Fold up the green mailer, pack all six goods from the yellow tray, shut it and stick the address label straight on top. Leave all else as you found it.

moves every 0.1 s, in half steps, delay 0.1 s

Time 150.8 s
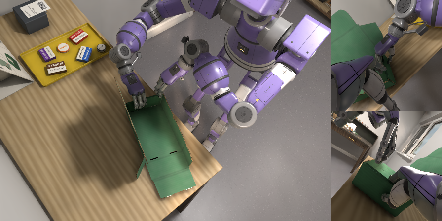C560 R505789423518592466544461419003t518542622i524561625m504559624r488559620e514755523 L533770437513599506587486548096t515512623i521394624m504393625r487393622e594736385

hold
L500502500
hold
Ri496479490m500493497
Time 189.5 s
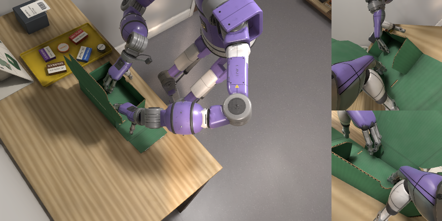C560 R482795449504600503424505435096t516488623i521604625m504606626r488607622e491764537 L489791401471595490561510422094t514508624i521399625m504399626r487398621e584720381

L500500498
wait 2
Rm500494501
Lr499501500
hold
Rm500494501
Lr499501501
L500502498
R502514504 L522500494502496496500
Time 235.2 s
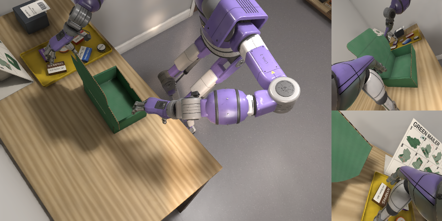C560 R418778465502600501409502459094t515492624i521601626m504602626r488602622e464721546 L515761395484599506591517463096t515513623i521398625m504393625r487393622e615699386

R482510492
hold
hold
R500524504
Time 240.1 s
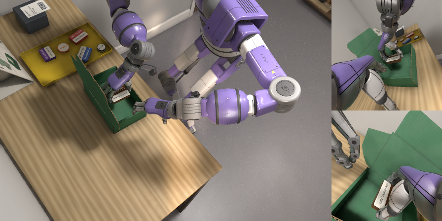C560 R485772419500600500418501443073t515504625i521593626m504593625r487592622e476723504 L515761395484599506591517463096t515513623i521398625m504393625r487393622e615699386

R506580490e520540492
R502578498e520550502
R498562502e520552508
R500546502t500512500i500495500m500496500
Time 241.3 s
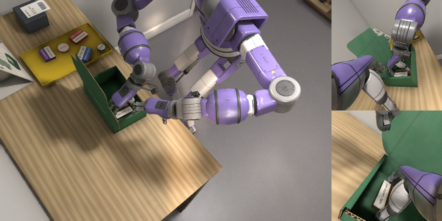C560 R487795415500600500418500442081t515500624i521597626m504597625r487596622e483737502 L515762395484599506591517463096t515513623i521398625m504393625r487393622e615699386

Rt500497500
R498492500
R498454500
R500412500
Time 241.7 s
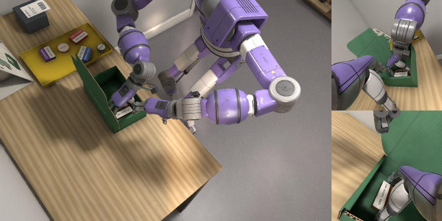C560 R487793415500600500418500442088t515495624i521598626m504598625r487599622e483737502 L515762395484599506591517463096t515513623i521398625m504393625r487393622e615699386

R502394500e480450492
R498398506t500503500i500499500m500497500r500497500e478448496
R476438540502506500500t500508500i500493500m500492500r500495500e470472528
R452478576502512500500t500501500i500501500m500499500r500495500e460494564
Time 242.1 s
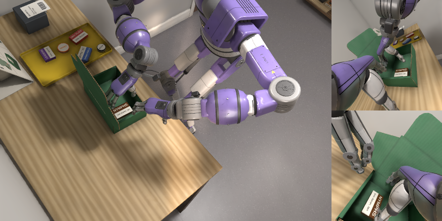C560 R486772417500600499418500442085t515497625i521597626m504597625r487597622e479728502 L515762395484598506591517463096t515513623i521398625m504393625r487393622e615699386

R440496594500514500500t500507501i500497500m500498500r500495500e456502586
R442500596500512500500t500503500i500498499m500496500r500496500e462502590
R444500594502512500500t500503500i500495500m500495500r500496500e470500590
R442500594502514500500t500501499i500497499m500495500e476498592
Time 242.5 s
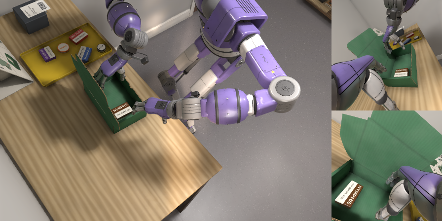C560 R474770437500600499413499451073t515504625i521592626m504592625r487591622e470727518 L515762395484598506591517463096t515513623i521398625m504393625r487393622e615699386

R442500596502514498500i500499500m500499500e480494596
R444502594502512498500t500508500i500495500m500498500e488494594
R446502588502514500500t500501500i500499500m500499500e494494586
R448502582500518500500i500499500e500496576
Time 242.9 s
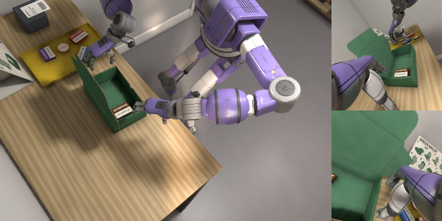C560 R461770458500600500408500460067t515507624i521588626m504589625r487589622e465726539 L515761395484598506591517463096t515513623i521398625m504393625r487393622e615699386

R454508572500526500500e502496560
R458516562502532500500t500499500
R464520552502536500500
R464520550500538500500
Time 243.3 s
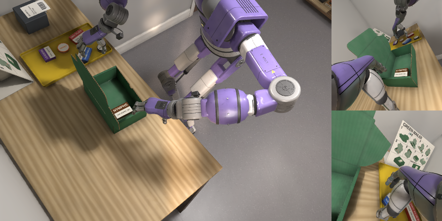C560 R451773473500600500402500479068t515505624i521588625m504588625r487589622e466726553 L515762395484598506591517463096t515513623i521398625m504393625r487393622e615699386

R464520550500540500500
R464524550500538500500
R464532550502534502500
R466536548502530500500e506508518
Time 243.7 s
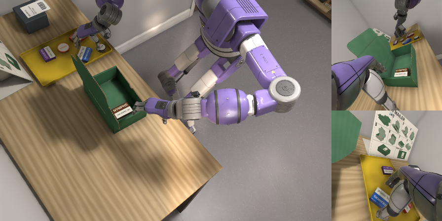C560 R443778484500600499400500509068t515505624i521588625m504588625r487589622e467728557 L515762395484598506591517463096t515513623i521398625m504393625r487393622e615699386

R478524530500518500500e504500512
hold
hold
hold
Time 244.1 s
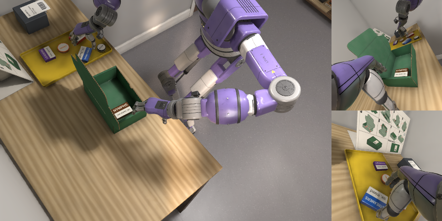C560 R439782489500600500402500520068t515505624i521588625m504588625r487589622e468729560 L515762395484599506591517463096t515513623i521398625m504393625r487393622e615699386

R500532500
R500562500
R500562500
R500544500
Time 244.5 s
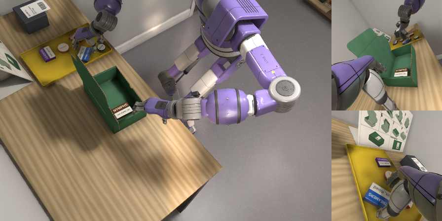C560 R439790489500600500402500519068t515505624i521588625m504588625r487589622e469732560 L515762395484599506591517463096t515513623i521398625m504393625r487393622e615699386

R502526500
hold
hold
Rt500502500i500497500m500497500r500497500
Rt500508500i500492500m500492500r500492500
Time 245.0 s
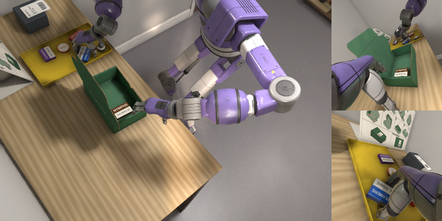C560 R439795489500600500402500519068t515505624i521588625m504588625r487589622e471735559 L515762395484599506591517463096t515513623i521398625m504393625r487393622e615699386

Rt500512500i500488500m500488500r500488500
Rt500511500i500489500m500489500r500489500
Rt500502500i500499500m500499500r500494500
Rt501507499i500498499m500500499r500497500
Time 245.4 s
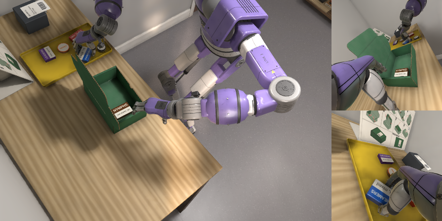C560 R439795489500600500402500519049t515514625i521578626m504577626r487577622e471735559 L515762395484599506591517463096t515513623i521398625m504393625r487393622e615699386

Rt501515498i500495499m500498499
Rt501517498i499492499m500496499r500497499
R500498500t500517497i499489499m500493499
R500484500i500488499
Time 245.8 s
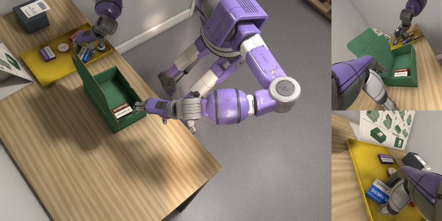C560 R439795489500600500402500519048t516516624i521579625m504578625r487577622e471735559 L515762395484599506591517463096t515513623i521398625m504393625r487393622e615699386

R498468500
R500448500t500518497e488474502
R502438498i500490498
R500456500
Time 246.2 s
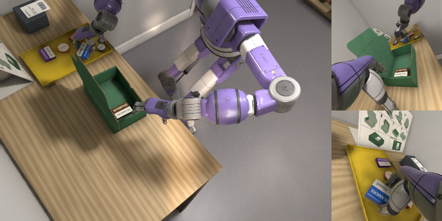C560 R439786489500600499402500519047t516515624i521577625m504577625r487576621e469732560 L515762395484599506591517463096t515513623i521398625m504393625r487393622e615699386

hold
hold
hold
R516470474500488500500
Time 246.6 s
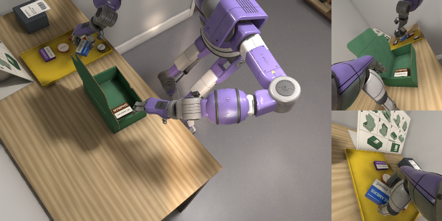C560 R439783489500600500402500519047t516515624i521577625m504577625r487576621e468730560 L515762395484599506591517463096t515513623i521398625m504393625r487393622e615699386

R534442448500474500500
R546446432502472500500e486482454
R554462420500474500500t499518497e488488438
R556474414500474500500e492496430
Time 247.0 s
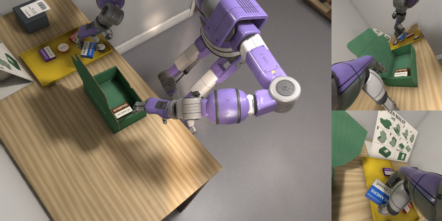C560 R447773477500600500400500502047t516515624i521577625m504577625r487576621e466727554 L515761395484599506591517463096t515513623i521398625m504393625r487393622e615699386

R558482410500474500500e496498424
R558490410500472500500e502500422
R556496410500470498500e506502426
R556500408500470498500e510502424
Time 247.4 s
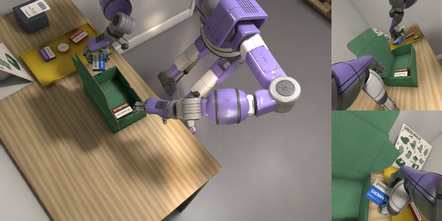C560 R460770458500600500402500481047t515515624i521577625m504577625r487577621e466727538 L515762395484599506591517463096t515513623i521398625m504393625r487393622e615699386

R558500406498470500500e516500424
R556500410498470500500e518498430
R558502408498470500500e522498426
R558504410498472500500e528500426
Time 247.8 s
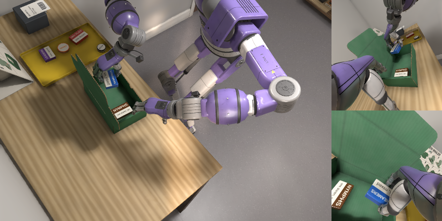C560 R473770437500600500409501460047t515515624i521577625m504577625r487577621e469726521 L515762395484599506591517463096t515513623i521398625m504393625r487393622e615699386

R556506412498472500500e532500430
R544528428500478500500e532508446
R532550448498486500500e528520462
R518564472498494500500
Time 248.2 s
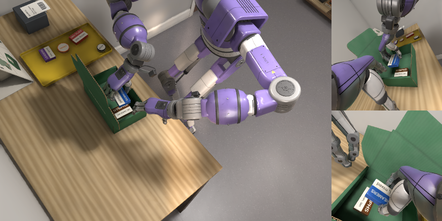C560 R484774420500600501418501443047t515515624i521577625m504577625r487577621e476727506 L515762395484599506591517463096t515513623i521398625m504393625r487393622e615699386

R508572490
R502564498498500500500
R500548500t500514498i500493499m501496499r501498500
R498524502t500505500i500498500m500499500r500499500
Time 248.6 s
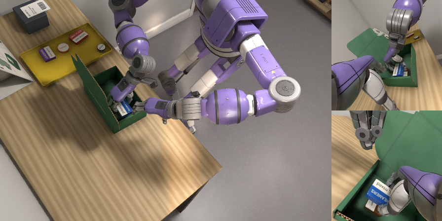C560 R486788417500600500419500442047t515515624i521577625m504577625r487577621e480734503 L515762395484599506591517463096t515513623i521398625m504393625r487393622e615699386

R498508502t500499500i500501500m500501500r500501500
Rt500499500i500501500
Rt500499500i500502500m500502500r500502500
Rt500498500i500502500m500503500r500503500
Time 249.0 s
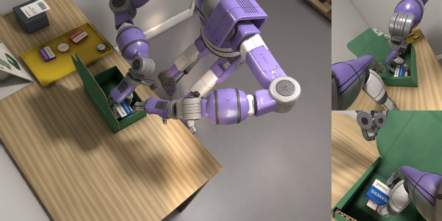C560 R486790417500600500418500442051t515513624i521579625m504578625r487578621e481736504 L515762395484599506591517463096t515513623i521398625m504393625r487393622e615699386

Rt500495500i500505500m500506500r500507500
Ri500505500m500506500r500507500
Ri500504500
Rt500499500
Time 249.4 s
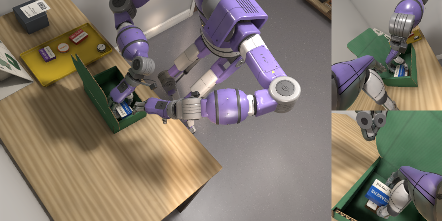C560 R486790417500600500418500442060t515509624i521584625m504584625r487585621e481736504 L515762395484599506591517463096t515513623i521398625m504393625r487393622e615699386

R500494500
R500462500e492478494
R500430500e484462496
R500416500e484458494
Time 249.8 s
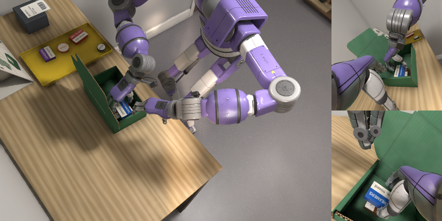C560 R486784417500600500418500442062t515508624i521585625m504585625r487586621e480734504 L515762395484599506591517463096t515513623i521398625m504393625r487393622e615699386

R496420506t500498500i500503500m500503500r500503500e484462500
R476448540500504500500t500496500i500505500m500504500r500504500e472476532
R454480576500508500500e462494570
R442498594502510500500e460502588
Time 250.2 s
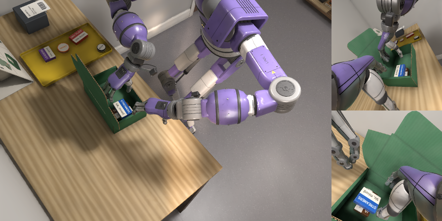C560 R482771423500600499417499444068t515506625i522588625m504588625r487589621e475726506 L515762395484598506591517463096t515513623i521398625m504393625r487393622e615699386

R442500596502510500500e464500592
R442500596502510500500e470498596
R442498594500510500500e478494596
R442498594500510498500e486496596
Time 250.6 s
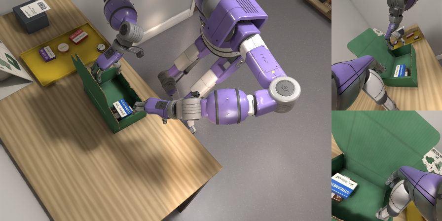C560 R469770444500600500413499450070t515504624i521589625m504589625r487589621e467726526 L515762395484598506591517463096t515513623i521398625m504393625r487393622e615699386

R442500594502512498500e490492598
R438504590502514500500e498492588
R432506584500516500500e502490584
R426512572500520500500e506492566
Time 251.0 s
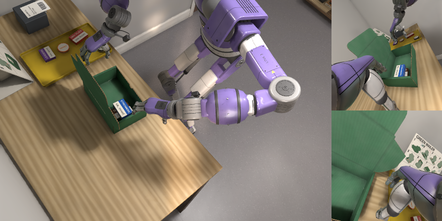C560 R455771464500600500409500459070t515504624i521589625m504589625r487590621e465725548 L515762395484598506591517463096t515513623i521398625m504393625r487393622e615699386

R416516566502526500500e506492550
R412520562502528500500
R410522562500528500500
R412520562500528502500
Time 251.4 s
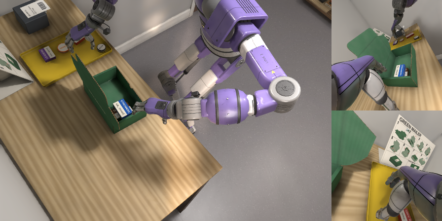C560 R437774479501600500403501477070t515504624i521589625m504589625r487590621e466723560 L515762395484598506591517463096t515513623i521398625m504393625r487393622e615699386

R410522564500530502500
R416528558500524500500
R422534554500518500500e502500508
R452524534500510502500
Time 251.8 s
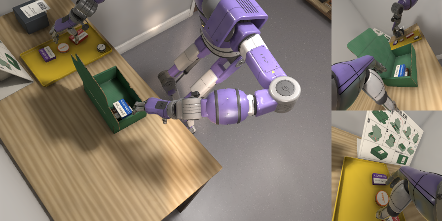C560 R418780492501600500400501496070t515504624i521589625m504589625r487590621e468724564 L515762395484599506591517463096t515513623i521398625m504393625r487393622e615699386

R484506510500504502500
hold
hold
hold
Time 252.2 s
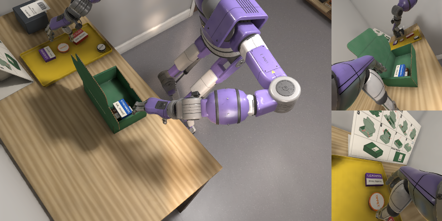C560 R414782495500600500400500500070t515504624i521589625m504589625r487590621e468724565 L515762395484599506591517463096t515513623i521398625m504393625r487393622e615699386

hold
R502532500
R502562500
R500562498
R498546500
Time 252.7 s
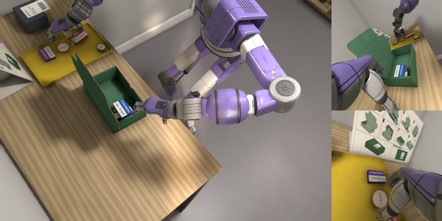C560 R414789495500600500400500500070t515504624i521589625m504589625r487590621e468727564 L515762395484599506591517463096t515513623i521398625m504393625r487393622e615699386

R500526500
hold
hold
Rt500503500i500496500m500497500r500497500
Rt500508500i500491500m500492500r500491500
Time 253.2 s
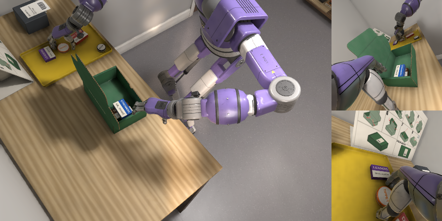C560 R414795495500600500400500500070t515504624i521589625m504589625r487590621e469730563 L515762395484599506591517463096t515513623i521398625m504393625r487393622e615699386

Rt500512500i500487500m500488500r500488500
Rt500511500i500493500m500489500r500490500
Rt500504500m500499500
Rt501509499i499495500m500500499r500497500
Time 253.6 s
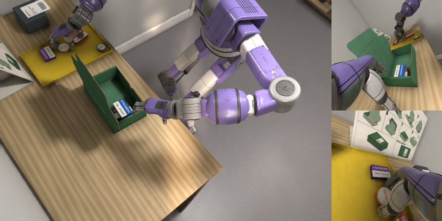C560 R414795495500600500400500500050t515514625i521579625m504578625r487578621e469730563 L515762395484599506591517463096t515513623i521398625m504393625r487393622e615699386

Rt501515498i499491499m500498499
Ri499490499
R500498500t501516497i500487498m500494499r500497500
R500484500i500486498r500497500
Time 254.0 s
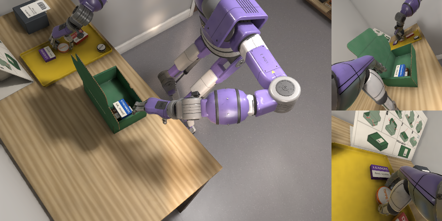C560 R414795495500600500400500500048t515516624i521579625m504579625r487576621e469730563 L515762395484599506591517463096t515513623i521398625m504393625r487393622e615699386

R500468500m501494499r500497500
R500448500e494474508
R500440500t501517497e492468508
R500460500
